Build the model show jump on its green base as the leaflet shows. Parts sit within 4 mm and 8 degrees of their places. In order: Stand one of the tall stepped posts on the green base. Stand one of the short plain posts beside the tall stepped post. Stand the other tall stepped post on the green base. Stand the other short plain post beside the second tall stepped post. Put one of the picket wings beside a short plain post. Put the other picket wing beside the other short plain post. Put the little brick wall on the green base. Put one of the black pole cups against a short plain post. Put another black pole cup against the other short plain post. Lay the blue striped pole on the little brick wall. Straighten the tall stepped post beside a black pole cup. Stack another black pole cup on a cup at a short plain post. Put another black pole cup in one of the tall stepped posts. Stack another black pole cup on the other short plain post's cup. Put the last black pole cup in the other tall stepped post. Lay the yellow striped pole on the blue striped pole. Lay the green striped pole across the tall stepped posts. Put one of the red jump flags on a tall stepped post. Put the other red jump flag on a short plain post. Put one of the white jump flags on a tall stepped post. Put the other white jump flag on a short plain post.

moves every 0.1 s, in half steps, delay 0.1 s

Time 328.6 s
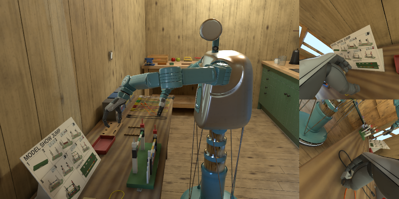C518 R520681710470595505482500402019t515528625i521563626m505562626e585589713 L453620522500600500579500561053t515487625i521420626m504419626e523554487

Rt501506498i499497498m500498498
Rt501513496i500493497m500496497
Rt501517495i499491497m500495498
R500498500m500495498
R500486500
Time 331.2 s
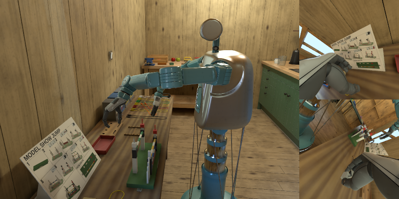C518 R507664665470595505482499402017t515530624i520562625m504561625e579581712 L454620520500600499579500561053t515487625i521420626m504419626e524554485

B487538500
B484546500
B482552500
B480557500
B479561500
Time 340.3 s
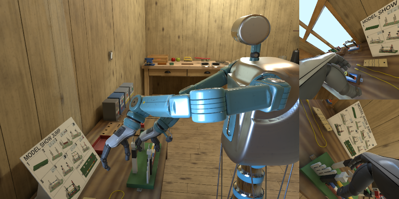C518 R499643496505595531401501514070t515504624i521589625m504589626e554591543 L471620432500600500579500561070t515495625i521411626m504411626e541554397

R501414543483500502500e471442583
R500404547480500500500e481448586
R500398550479502502500e491458583
R500398550479502502500e498464576
R499402549480500503500
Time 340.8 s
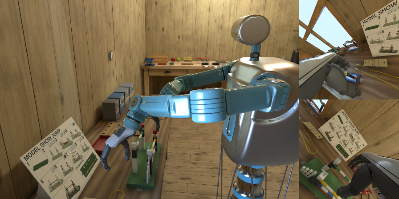C518 R499619507502599514401500514070t515504624i521589625m504589626e549579563 L471620433500600500579500561070t515495625i521411626m504411626e541554397

R498408546480500503500
R498428536486500502500
R499450524492500501500
R499474512494500501500
hold
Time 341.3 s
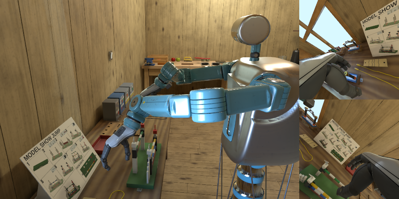C518 R498600516500600500401500514070t515504624i521589625m504589626e550572577 L471620433500600500579500561070t515495625i521411626m504411626e541554397

hold
hold
hold
hold
hold
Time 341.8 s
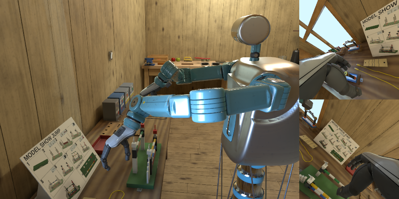C518 R498600516500600500401500514070t515504624i521589625m504589626e550572578 L471620433500600500579500561070t515495625i521411626m504411626e541554397

hold
hold
hold
hold
hold
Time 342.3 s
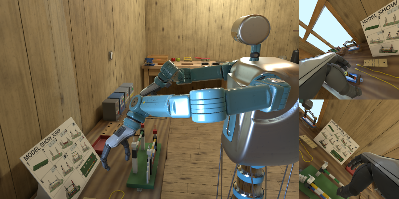C518 R498600516500600500401500514070t515504624i521589625m504589626e550572578 L471620433500600500579500561070t515495625i521411626m504411626e541554397

done
